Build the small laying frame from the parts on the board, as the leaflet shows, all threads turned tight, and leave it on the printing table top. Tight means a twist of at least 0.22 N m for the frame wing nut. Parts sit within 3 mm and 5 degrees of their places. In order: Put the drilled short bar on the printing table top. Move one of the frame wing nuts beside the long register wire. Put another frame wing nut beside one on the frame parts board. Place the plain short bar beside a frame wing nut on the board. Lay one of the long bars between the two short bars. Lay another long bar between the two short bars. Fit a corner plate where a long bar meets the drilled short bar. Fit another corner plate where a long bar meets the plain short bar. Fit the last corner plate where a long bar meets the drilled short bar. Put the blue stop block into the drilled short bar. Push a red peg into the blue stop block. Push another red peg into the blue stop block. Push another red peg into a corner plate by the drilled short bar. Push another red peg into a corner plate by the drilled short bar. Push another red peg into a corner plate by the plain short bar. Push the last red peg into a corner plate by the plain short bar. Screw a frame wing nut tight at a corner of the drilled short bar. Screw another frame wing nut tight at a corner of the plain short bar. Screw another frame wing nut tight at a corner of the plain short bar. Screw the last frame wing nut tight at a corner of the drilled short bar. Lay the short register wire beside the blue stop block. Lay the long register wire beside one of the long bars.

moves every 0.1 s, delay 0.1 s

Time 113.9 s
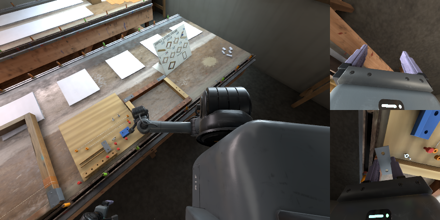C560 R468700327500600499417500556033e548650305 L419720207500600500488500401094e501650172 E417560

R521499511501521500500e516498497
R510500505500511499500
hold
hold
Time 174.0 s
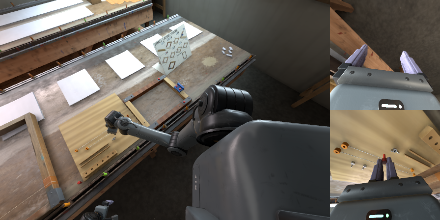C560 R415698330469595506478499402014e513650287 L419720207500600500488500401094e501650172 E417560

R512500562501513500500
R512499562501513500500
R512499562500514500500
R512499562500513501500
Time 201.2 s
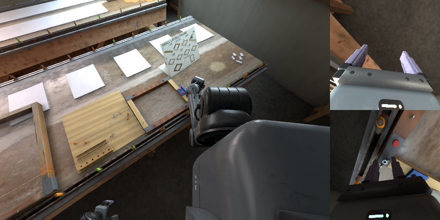C560 R554704385500600499400500507036e544653297 L422720211500600500488500401094e504651176 E417560

R500500500500441500500
R500500500500441500500
R500500500500442501464
R500500500500442501500
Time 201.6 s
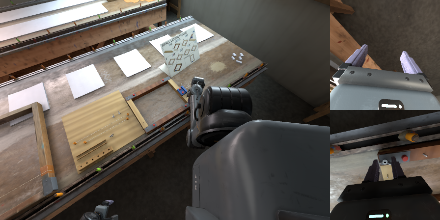C560 R554704385500600499433500426036e540653296 L422720211500600500488500401094e504651176 E417560

R500500500501450500500
R500500500501491500500
R500500500500536500500
R500500500500555500500
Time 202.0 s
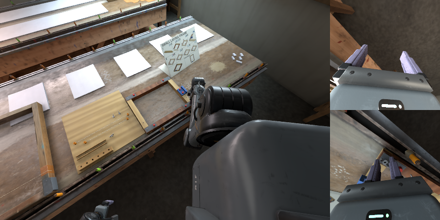C560 R554704385500600500464500407013e539653296 L422720211500600500488500401094e504651176 E417560

R500500500500558500500
R500500500499559500500
R500500500499559500500
R500500500500559500500
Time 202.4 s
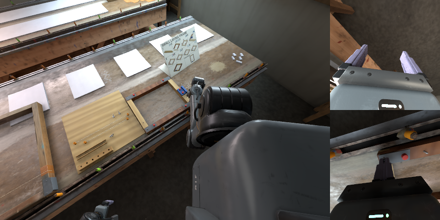C560 R554704385500600500405500469003e543653296 L422720211500600500488500401094e504651176 E417560

R500500500500559500500
R500500500500558500500
R500500500500558500500
R500500500500558500500e512498512
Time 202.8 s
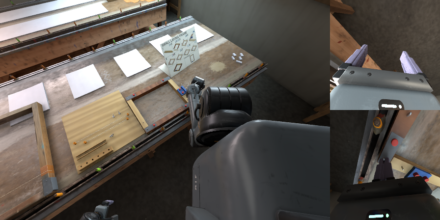C560 R554705385500600500417500556003e547653299 L422720211500600500488500401094e504651176 E417560

R500500500500558500500
R500500500500559500500
R500500500500555500500
R500500500500533500500
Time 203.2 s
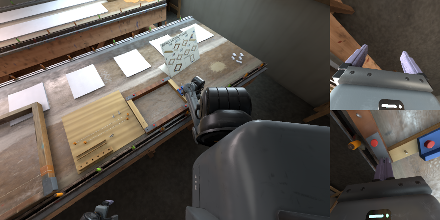C560 R554705385500600500491500600003e552651304 L422720211500600500488500401094e504651176 E417560

R500500500500511500500
hold
hold
R500500500500475500533
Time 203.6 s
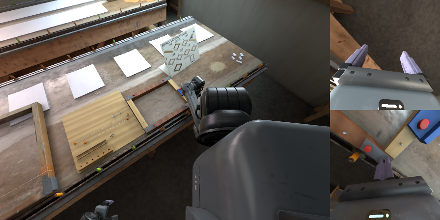C560 R555705385500600500510500599003e552651304 L422720211500600500488500401094e504651176 E417560

R500500500500450500500
R499500500500442500500
R499500500500442500500
R500500500500442500500
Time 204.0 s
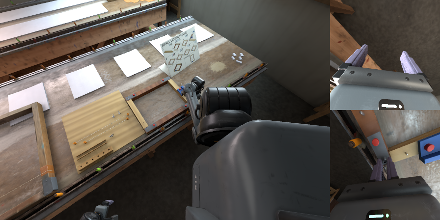C560 R554705385500600500434500575036e548652300 L422720211500600500488500401094e504651176 E417560

R501500500500442500500
R500500500500441500500
R500500500500441500500
R500500500500442500500
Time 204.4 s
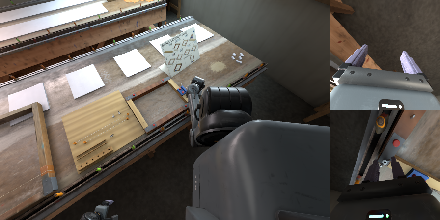C560 R554705385500600500400500507036e544653297 L422720211500600500488500401094e504651176 E417560

R500500500500442500500
R500500500500442500500
R500500500500442500464
R500500500500441500500
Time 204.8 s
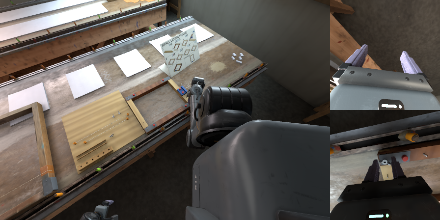C560 R554705385500600500441500419036e540653296 L422720211500600500488500401094e504651176 E417560

R500500500500449500500
R500500500500492500500
R500500500500536500500
R500500500500555500500
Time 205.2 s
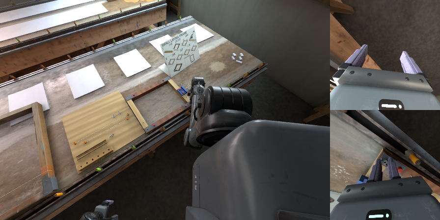C560 R554705385500600500464500407006e540653296 L422720211500600500488500401094e504651176 E417560

R500500500500559500500
R500500500500559500500
R500500500500559500500
R500500500500558500500
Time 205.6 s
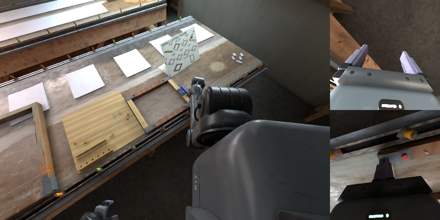C560 R554705385500600500405500470003e543653296 L422720211500600500488500401094e504651176 E417560

R500500500500558500500
R500500500500558500500
R500500500500559500500
R500500500500559500500e512498511
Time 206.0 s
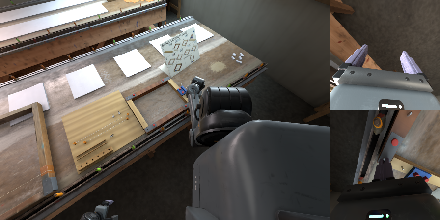C560 R555705385500600500417500555003e547653299 L422720211500600500488500401094e504651176 E417560

R500500500500558500500
R500500500500558500500
R500500500500550500533
R499500500500509500500
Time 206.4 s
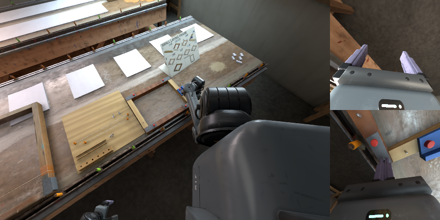C560 R555705385500600500490500599003e551652303 L422720211500600500488500401094e504651176 E417560

R499500500500465500500
R499500500500445500500
R500500500500441500500
R501500500500441500500
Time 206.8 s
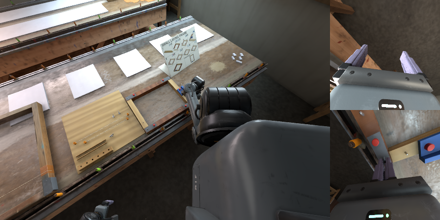C560 R554705385500600500443500582022e548652300 L422720211500600500488500401094e504651176 E417560

R500500500500441500500
R499500500500441500500
R500500500500442500500
R500500500500442500500
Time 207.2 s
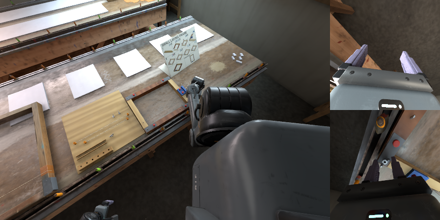C560 R554705385500600500400500506036e544653297 L422720211500600500488500401094e504651176 E417560

R500500500500442501500
R500500500500442501500
R500500500501441500464
R500500500501441500500
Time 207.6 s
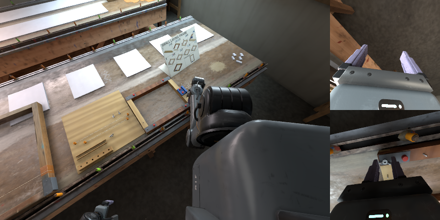C560 R554705385500600500433499426036e540653296 L422720211500600500488500401094e504651176 E417560

R500500500500450500500
R500500500500492500500
R500500500500536500500
R500500500500555500500
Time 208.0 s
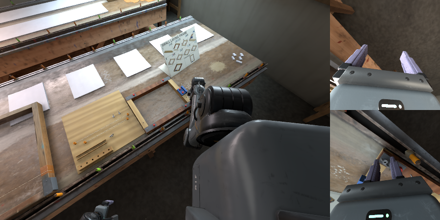C560 R554705385500600500464500407016e539653296 L422720211500600500488500401094e504651176 E417560

R500500500500559500500
R500500500500559500500
R500500500499558500500
R500500500499558500500
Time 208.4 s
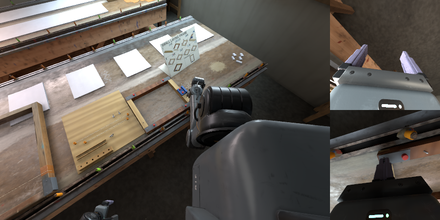C560 R554705385500600500405500470003e543653296 L422720211500600500488500401094e504651176 E417560

R500500500500558500500
R500500500500558500500
R500500500499559500500e512498511
R500500500499559500500
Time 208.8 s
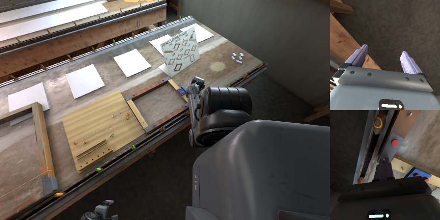C560 R554705385500600500417500555003e547653299 L422720211500600500488500401094e504651176 E417560

R500500500500559500500
R500500500500558500500
R500500500500550500533
R500500500500509500500
